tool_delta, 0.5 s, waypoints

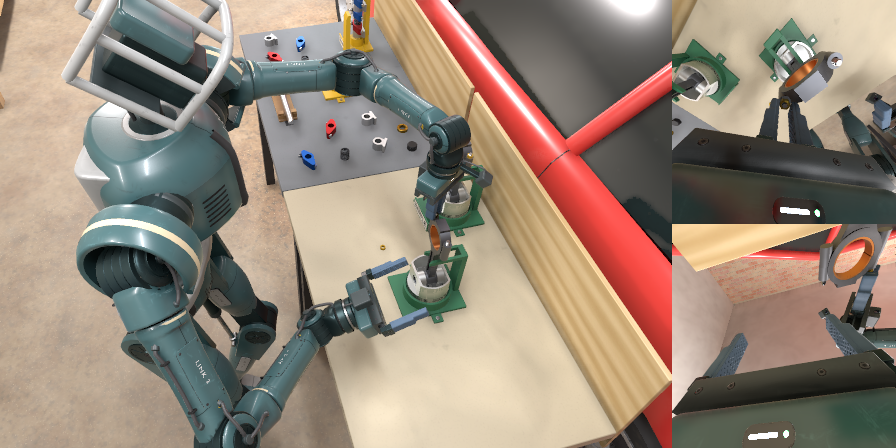R 151 934 634, 90 -37 22, -25 -2 97, 110. L 213 913 817, -1 100 -1, -66 -2 -75, 14. Base. Camera 1170, 0 76 65, 100 0 0

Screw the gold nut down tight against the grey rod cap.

R500500500500500500500 L502496500499500624510 B500500500
